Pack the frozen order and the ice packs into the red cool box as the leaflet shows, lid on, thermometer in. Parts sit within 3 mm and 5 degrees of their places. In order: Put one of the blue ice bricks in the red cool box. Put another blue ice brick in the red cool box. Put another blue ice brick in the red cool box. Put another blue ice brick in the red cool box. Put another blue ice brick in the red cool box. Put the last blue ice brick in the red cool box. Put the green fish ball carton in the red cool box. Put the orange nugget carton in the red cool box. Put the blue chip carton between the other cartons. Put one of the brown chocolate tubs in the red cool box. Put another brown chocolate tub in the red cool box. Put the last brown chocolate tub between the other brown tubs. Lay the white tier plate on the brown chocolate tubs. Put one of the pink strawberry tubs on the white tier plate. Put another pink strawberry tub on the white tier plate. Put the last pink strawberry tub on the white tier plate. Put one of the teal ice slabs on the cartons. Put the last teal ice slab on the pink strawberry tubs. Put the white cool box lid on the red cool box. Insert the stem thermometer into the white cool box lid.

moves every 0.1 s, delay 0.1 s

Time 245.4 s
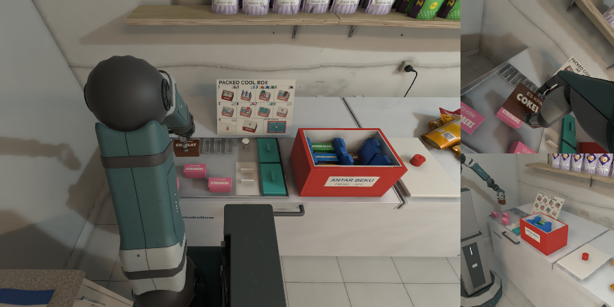C548 R457653403495600499501501600027t515518624i516575626m506545562e468541310 E410548

R498485509
hold
hold
R500500500
hold
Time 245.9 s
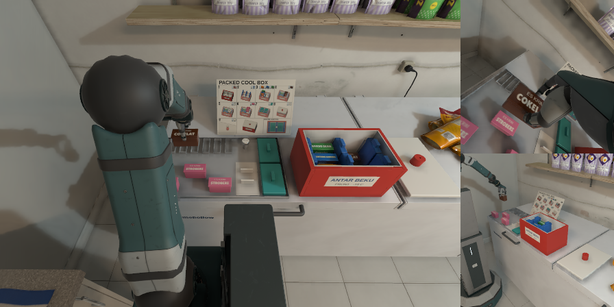C548 R457646407495600499501501600027t515518624i516575626m506545562e468540309 E410548

B499500500
B494500500
B488500500
R502499500500500500500 B481500500
B475500500
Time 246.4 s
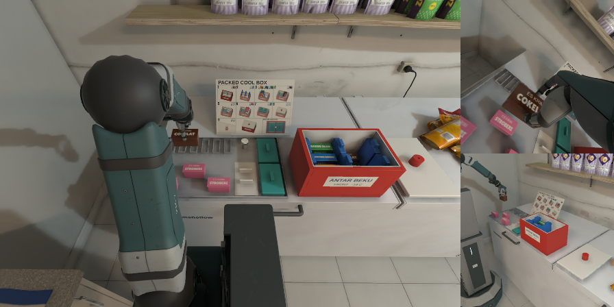C548 R457646407495600499501501600027t515518624i516575626m506545562e468540309 E410548

B468500500
Rt503521495 B462500499
B457500499
B452500499
B447500500
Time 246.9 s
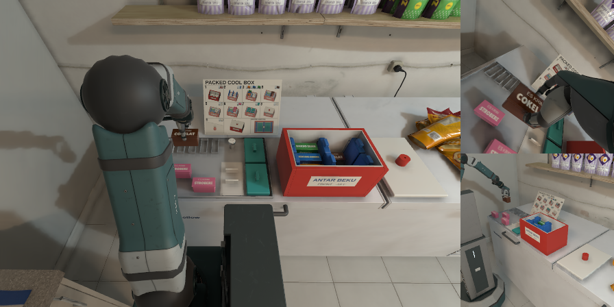C548 R457646407495600499500501600027t516518624i516575626m506545562e468540309 E410548

B442500500
B438500499
B435500499
B432500499
B430500499
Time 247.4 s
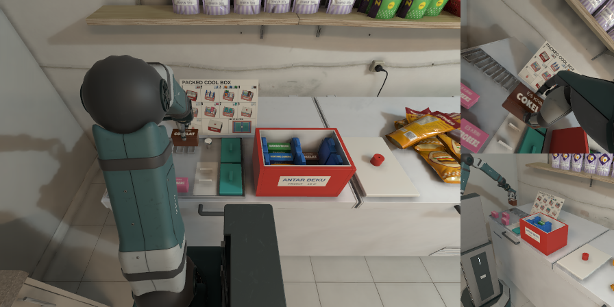C548 R457646407495600499500501600027t516518624i516575626m506545562e468540309 E410548

B428500499
B427500499
B426500499
B426500499
B427500500
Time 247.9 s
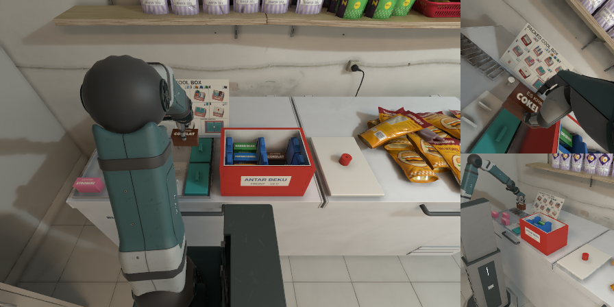C548 R457646407495600499500501600027t516518624i516575626m506545562e468540309 E410548

B428500500
B430500499
B432500499
B435500499
B438500499
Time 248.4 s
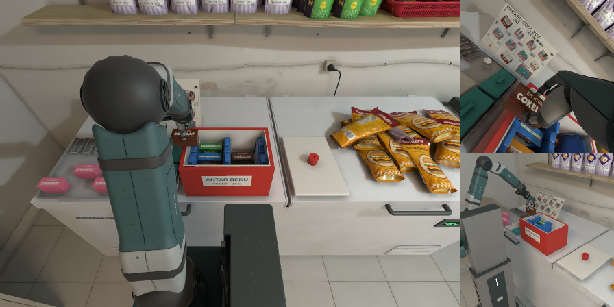C548 R457646407495600499500501600027t516518624i516575626m506545562e467540309 E410548

B442500499
B447500500
B452500500
B457500500
B462500499
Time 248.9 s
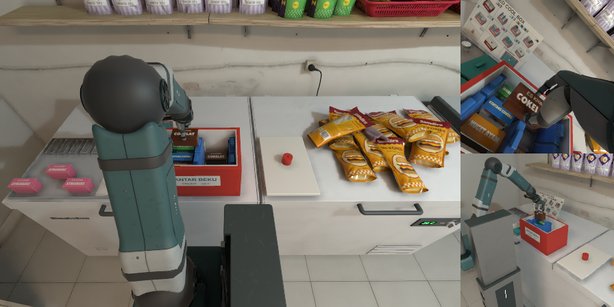C548 R456646407495600499500501600027t516518624i516575626m506545562e467540309 E410548

B468500499
B475500500
B481500500
B487500500
B494500500
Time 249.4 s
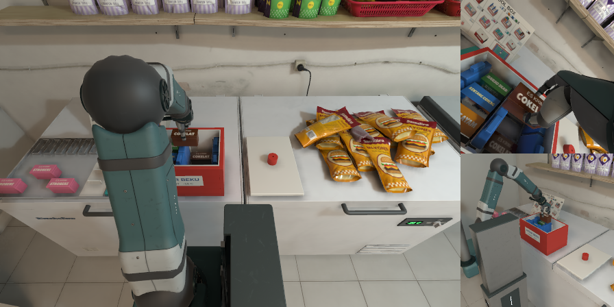C548 R456646407495600499500501600027t516518624i516575626m506545562e467540309 E410548

hold
hold
R506502500500500499500
R515505500500500498500
R517511500500500497500
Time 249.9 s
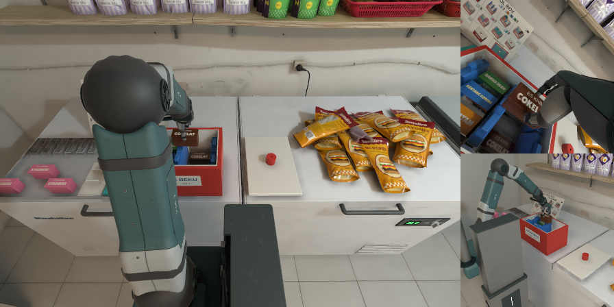C548 R458646407495600499500501600027t516518624i516575626m506545562e468540309 E410548

R513515500
R508516500500500498500
R504514500
R502508500
hold
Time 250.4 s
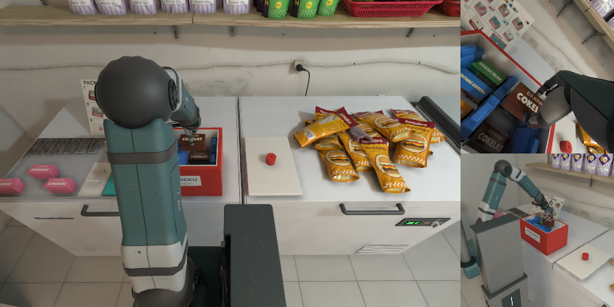C548 R463653407498600499500501600027t516518624i516575626m506545562e469542313 E410548

hold
hold
hold
hold
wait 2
R501507500
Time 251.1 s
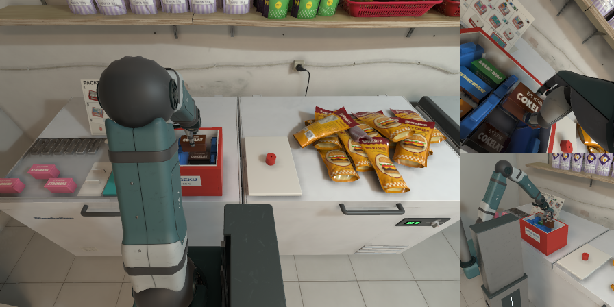C548 R464654408499600499500501600027t516518624i516575626m506545562e469542314 E410548

R502516500
R502525500
R501531500
R501534500501500500500
R500536500
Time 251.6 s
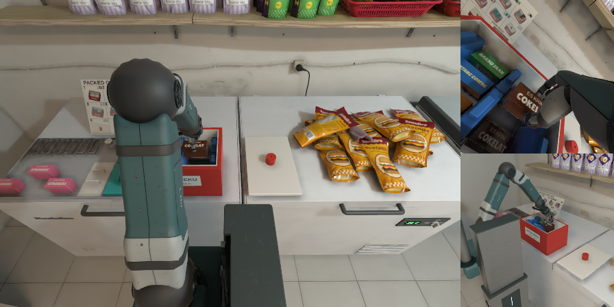C548 R464664408499600498500502600027t516518624i516575626m506545562e469546320 E410548

R500537500
R500536500
R500534500t500521496i501477494
R500531499
R500524499
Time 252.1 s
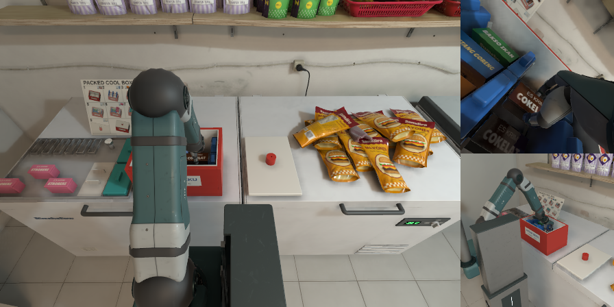C548 R464684408499600499500501600027t516518624i516575626m506545562e469556332 E410548

R500517500
R500514500
R500513500
R501511500
R502509499
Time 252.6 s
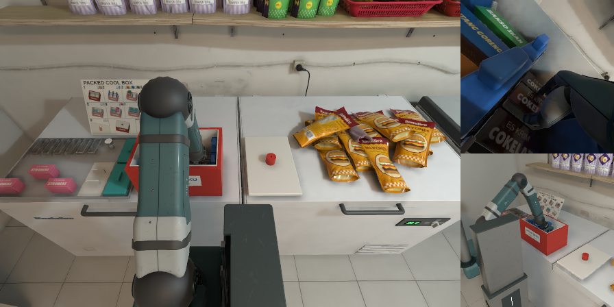C548 R464694408499600499500501600028t516517624i514574625m506545562e469563339 E410548

R502505499
hold
R500501500
hold
Rt500517497i503483496
Rt500506499i501494499
Rt500499500i500501500
Rt500498500i500502500
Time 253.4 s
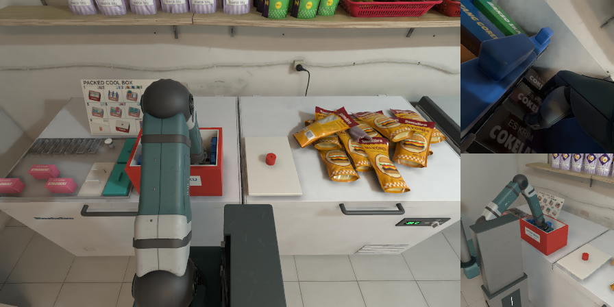C548 R465697408499600499500501600028t516517624i514574625m506545562e469565340 E410548

R500500500
R500494500
R500485500
R500474500
R500465500t500501500i500501500m500500501
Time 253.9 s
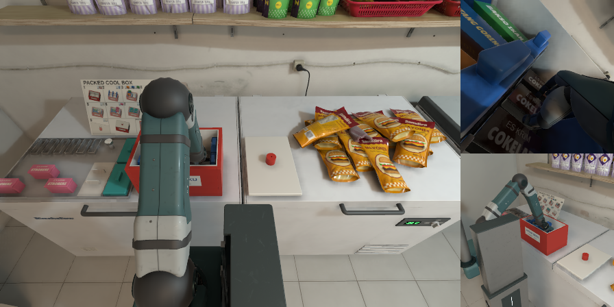C548 R465694408499600499500501600031t516514624i514576625m506545562e469563338 E410548

R500455500t500502500m500499505
R500449500i501500500m500499508
R500447500m500499508
R500449499m500500506
R496457498t499501500m500500504
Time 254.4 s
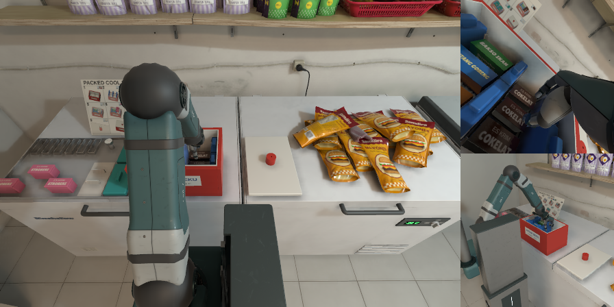C548 R465670408499600500500500600029t516516624i515577625m506544570e470549324 E410548

R491467497500500502500
R481479493500501503500m500500502
R472488490500501505500
R473494490500500505500
R479497492500500503500
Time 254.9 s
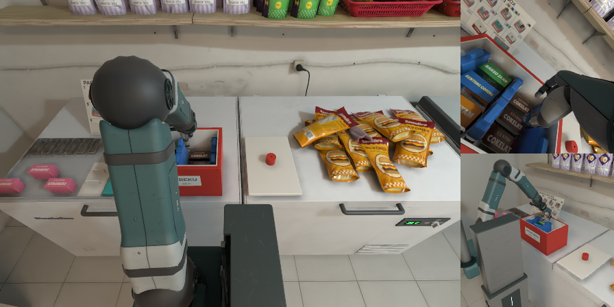C548 R457654405494600500501500600028t515517624i515577625m506544574e468541312 E410548

R488499495500500502500
hold
hold
hold
hold
B504500500
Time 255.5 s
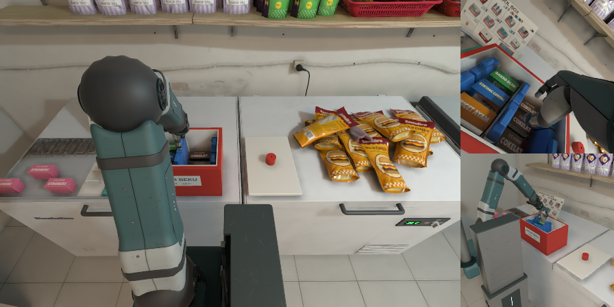C548 R452653402491600500501500600028t515517624i515577625m506544574e466541310 E410548

B513500500
B523500500
B532500500
B541500500
B549500501
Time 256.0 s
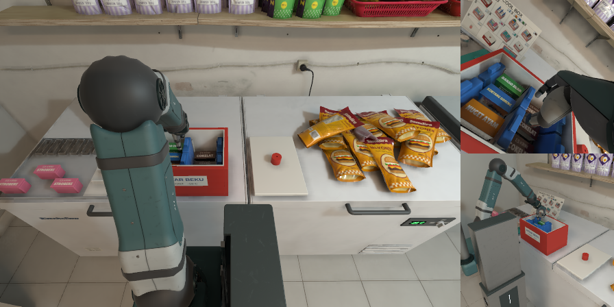C548 R451653402491600500501500600028t515517624i515577625m506544574e466541310 E410548

B555500501
B560500501
B565500501
B568500501
B570500501
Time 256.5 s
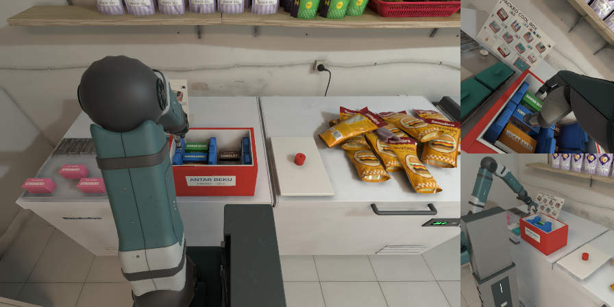C548 R451653402491600500501500600028t515517624i515577625m506544574e466541310 E410548

B570500501
B568500501
B566500501
B562500501
B557500500
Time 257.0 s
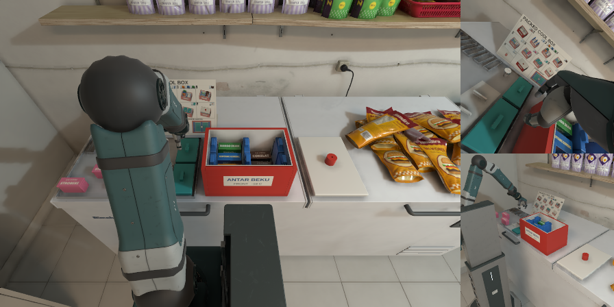C548 R452653403491600500501500600028t515517624i515577625m506544574e466541310 E410548

B551500500
R501500500 B544500500
B535500501
B526500501
B517500500
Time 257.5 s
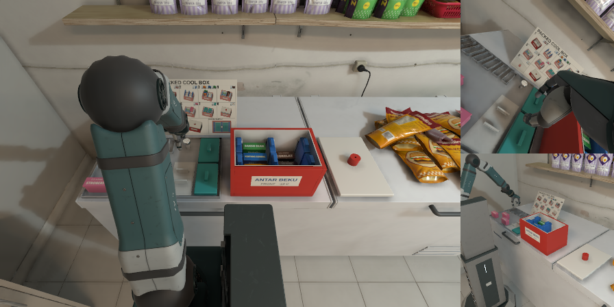C548 R452654403492600500501500600028t515517624i515577625m506544574e467541310 E410548

hold
hold
hold
hold
hold
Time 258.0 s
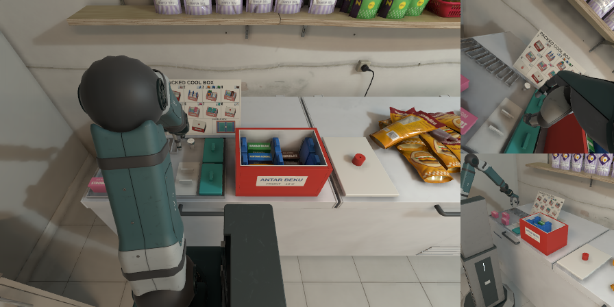C548 R452653403491600500501500600028t515517624i515577625m506544574e466541310 E410548

hold
hold
hold
hold
R499508500t500495500i500505500
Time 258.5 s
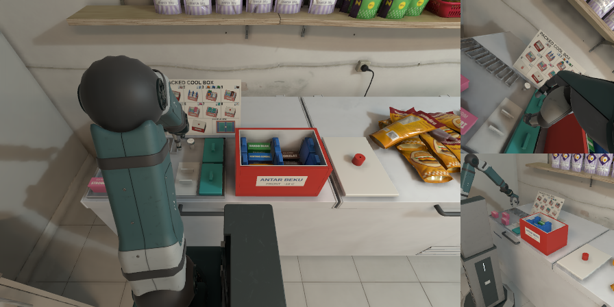C548 R452653403491600500501500600028t515517624i515577625m506544574e466541310 E410548

R499517500t500483500i500517500
R498529500t500479500i500520500
R498538500i500516500
R497545500
R497548500500500501500i500502500
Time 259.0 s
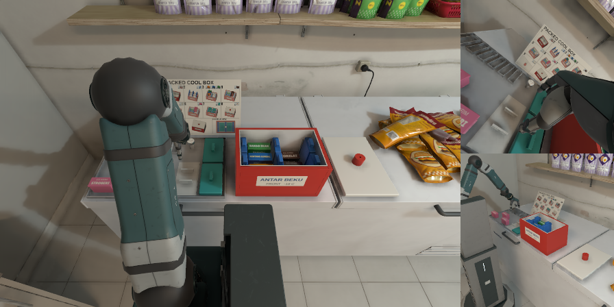C548 R451665403491600500501500600057t515498625i515597626m506544574e465545318 E410548

R497549499
R497548499
R498545499
R499541500
R499531500
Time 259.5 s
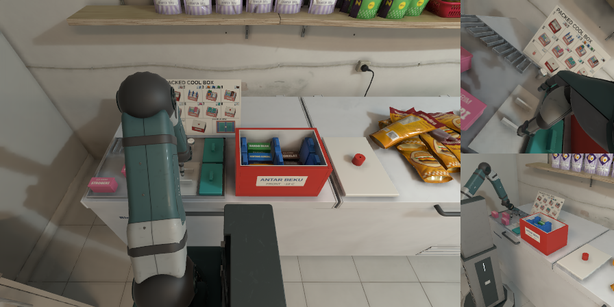C548 R449691402490600500501500600061t515495624i515598626m506544574e463560335 E410548

R500520499
R500509499
hold
R500500500
hold
R500501500
R500505500
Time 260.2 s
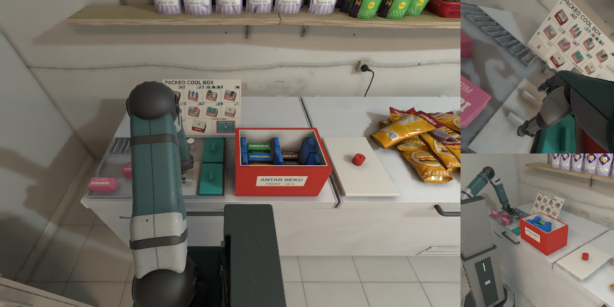C548 R449700402490600500501500600061t515495624i515598626m506544574e462567341 E410548

R500510500
R500513500
R500514500
R500514500
R500512500
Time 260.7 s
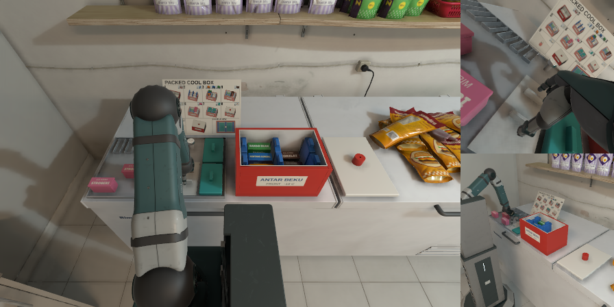C548 R449706402490600500501500600061t515495624i515598626m506544574e461571344 E410548

hold
R500502500
hold
hold
hold
hold
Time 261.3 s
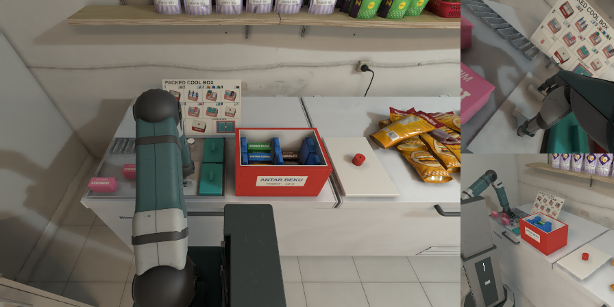C548 R449709402490600500501500600061t515495624i515598626m506544574e461574345 E410548

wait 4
R499500500
hold
hold
hold
Rt500512500i500489500
hold
Rt500511500i500490500
Rt500509500i500491500
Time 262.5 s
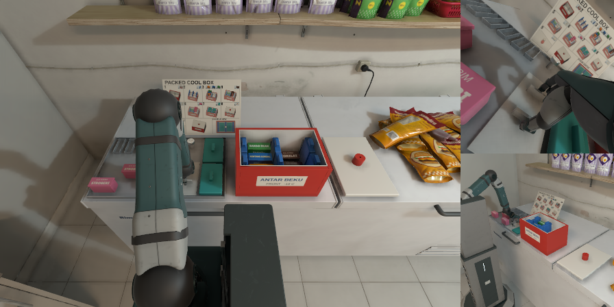C548 R449709402490600500501500600046t515505625i515589626m506544574e461574345 E410548

Rt500504500i500497500m500500499
Rt501509500i501491500m500500497
Rt501515500i501486500
Rm500500497
R500495500t500517499i501484499m500500497
R500488500m500500497
R500479500t501516499m500500497
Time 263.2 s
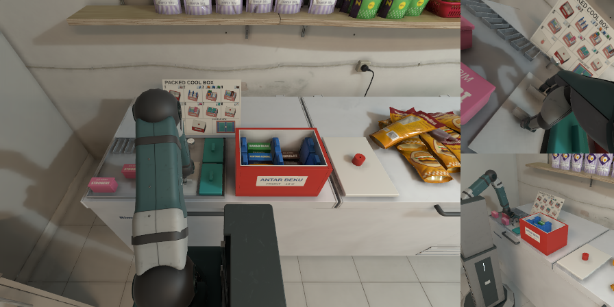C548 R449708402490600500501500600043t515508625i515587626m506544570e461573345 E410548

R500469500m500500497
R502461500
R506454500500500499500m500500497
R514452501500500498500
R522455504500500496500m500500497
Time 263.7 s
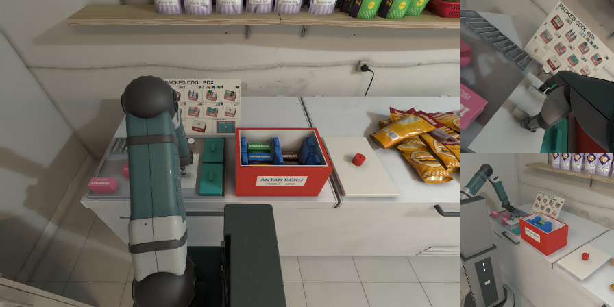C548 R450691402491600500501500600043t515508625i515587626m506544566e463560335 E410548

R529460505500500495500
R533462506500500495500
R535462505500500494500m500501499
R536462505500500494500
R535464505499500495500
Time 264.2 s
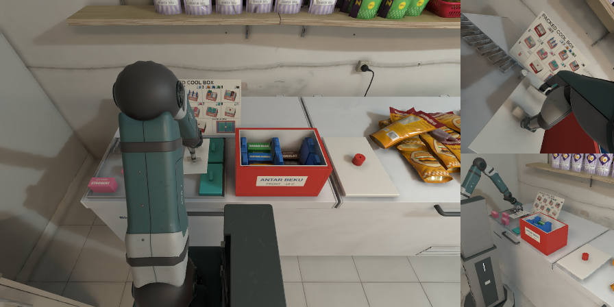C548 R465669405499600501501499600043t515507625i515587626m506544563e470547321 E410548

R533466505499500495500
R528471505500500496500
R521479503500500497500
R513488501500500498500
hold
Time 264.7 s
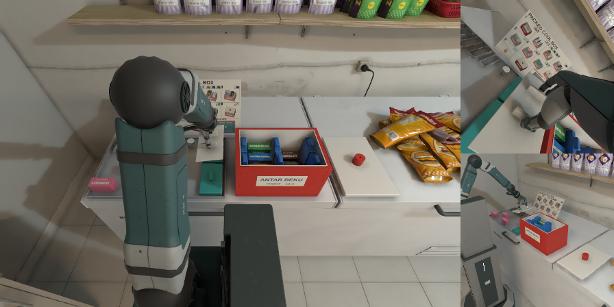C548 R481653407507600500501500600044t515507625i515587626m506545563e474542312 E410548

R502499500
hold
hold
B498500500
B490500500
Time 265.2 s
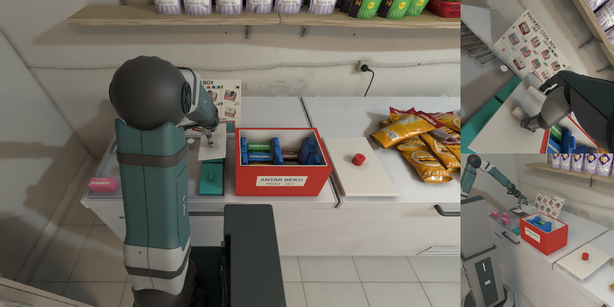C548 R482651407508600500501500600044t515507625i515587626m506545563e474541312 E410548

B479500500
B468500500
B459500499
B450500499
B443500499
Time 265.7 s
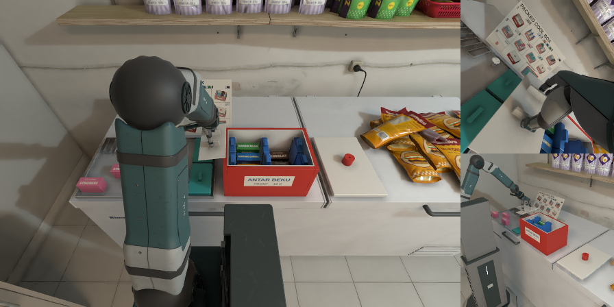C548 R483651407508600500501500600044t515507625i515587626m506545563e472541312 E410548

B437500499
B434500499
B433500499
B433500499
B435500500
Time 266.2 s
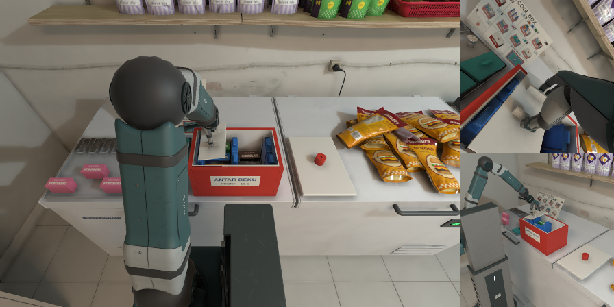C548 R482651407508600500501500600044t515507625i515587626m506545563e471541312 E410548

B439500500
B445500499
B453500499
B462500500
B472500500
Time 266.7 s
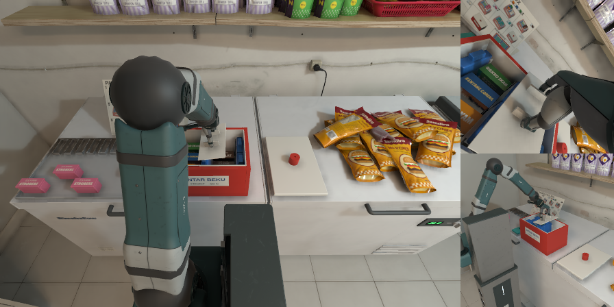C548 R482651407508600500501500600044t515507625i515587626m506545563e472541312 E410548

B483500500
hold
hold
hold
hold
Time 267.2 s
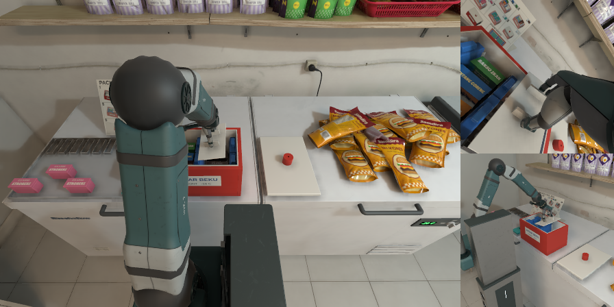C548 R482652407508600500501500600044t515507625i515587626m506545563e475541312 E410548

hold
hold
R500501500
R503506500
R505512500499500499500
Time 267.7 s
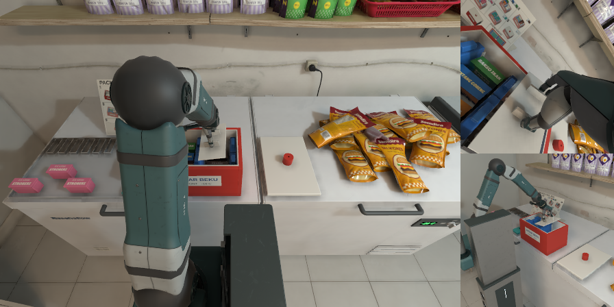C548 R483652407508600500501500600044t515507625i515587626m506545563e475541312 E410548

R504517500
R502519500
R500518500
R500515499
R500508500
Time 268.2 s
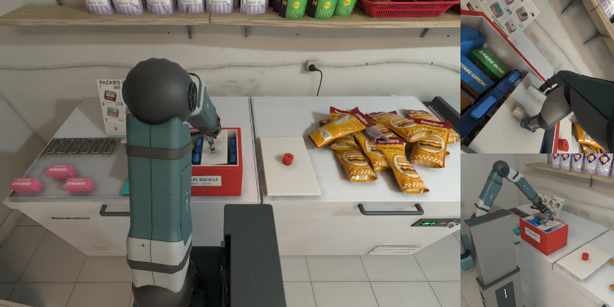C548 R484661407508600499501501600044t515507625i515587626m506545563e476545317 E410548

hold
hold
hold
R501508500
R503516500
R504519500
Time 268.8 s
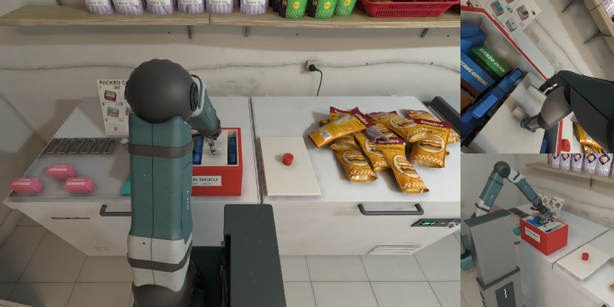C548 R484664407509600500501500600044t515507625i515587626m506545563e476546320 E410548

R503518500
R501513499501500500500
R500508500
R499505500
R497504500
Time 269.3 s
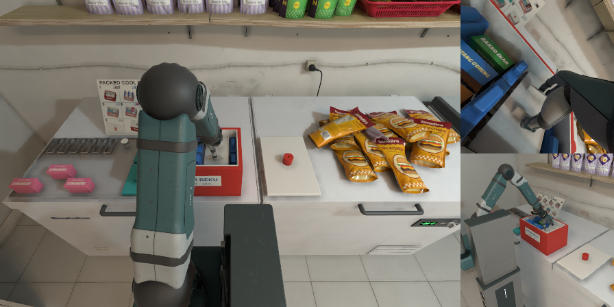C548 R485672407509600500501500600044t515507625i515587626m506545563e477550324 E410548

R496502500
R495502500
R497505500
R499508500500500500500
R500510500
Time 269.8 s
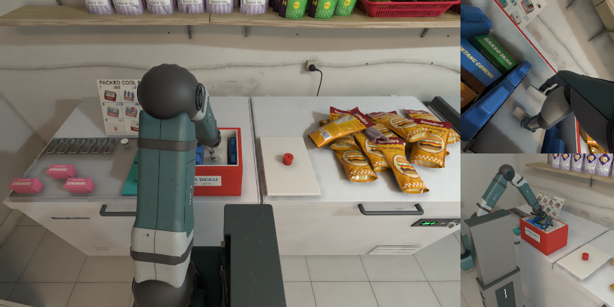C548 R483674407508600500501500600044t515507625i515587626m506545563e476551326 E410548

R500513499
R501517500
R502520500
R502520500
R501517500
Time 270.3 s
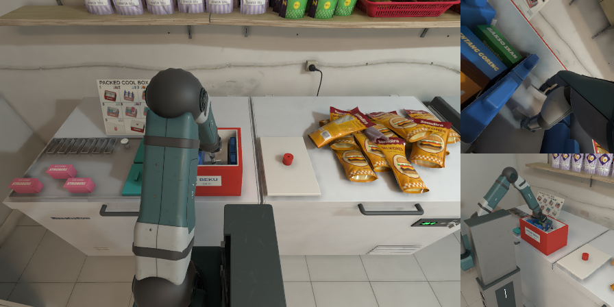C548 R484682407509600500501500600044t515507625i515587626m506545563e477555331 E410548

R501514499
R501511500
R502510500
R502508500
hold
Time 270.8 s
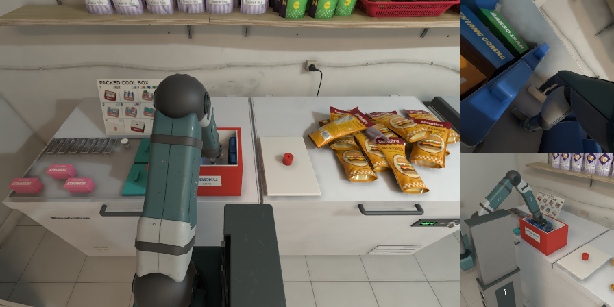C548 R484690407509600500501500600044t515507625i515587626m506545563e478560336 E410548

hold
hold
R501501500t500512499i501488500
Rt500504500i500496500
Rt500499500i500501500
Rt500497500i500503500
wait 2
R500499500m500500502
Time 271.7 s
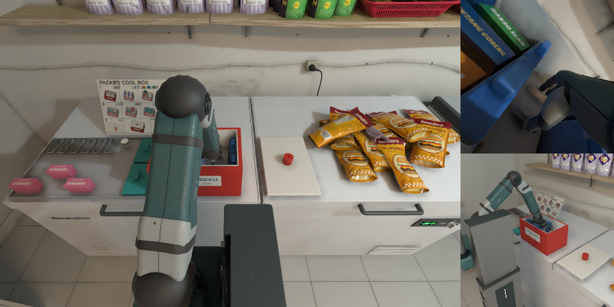C548 R485691407509600500501500600048t515504624i515590626m506545563e478561336 E410548

R500493500500500500500t500499500i500501500m500499506
R500486500m500498507
R500477499t500499500m500499507
R500468499m500500506
R500459500
